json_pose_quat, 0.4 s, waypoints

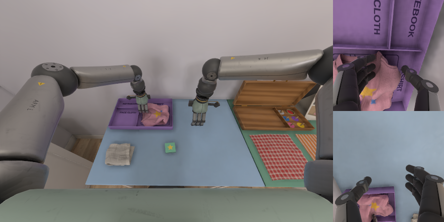R 508 -170 909, 0 1 -100, -100 1 0, 79, tips 0 -49 145, 23 48 147, 0 48 147, -23 48 146. L 660 156 827, 16 0 -99, 99 -1 16, 59, tips 0 39 145, 23 -38 147, 0 -38 146, -23 -38 146. Base. Head 0 52. Camera 132 0 1444, 62 0 -79, 0 -100 0
{"right": {"position": [0.508, -0.170, 0.909], "rotation": [0.002, -0.703, 0.711, 0.002], "gripper": 0.079, "thumb": [0.000, -0.049, 0.145], "index": [0.023, 0.048, 0.147], "middle": [0.000, 0.048, 0.147], "ring": [-0.023, 0.048, 0.146]}, "left": {"position": [0.660, 0.156, 0.827], "rotation": [0.059, 0.707, 0.703, 0.057], "gripper": 0.059, "thumb": [0.000, 0.039, 0.145], "index": [0.023, -0.038, 0.147], "middle": [0.000, -0.038, 0.146], "ring": [-0.023, -0.038, 0.146]}, "base": [0.000, 0.000, 0.000], "head": [-0.002, 0.901]}

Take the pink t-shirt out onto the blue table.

{"right": {"gripper": 0.080, "thumb": [0.000, -0.050, 0.145]}, "left": {"position": [0.661, 0.155, 0.825], "rotation": [0.063, 0.706, 0.702, 0.063], "gripper": 0.060, "middle": [0.000, -0.037, 0.146]}}
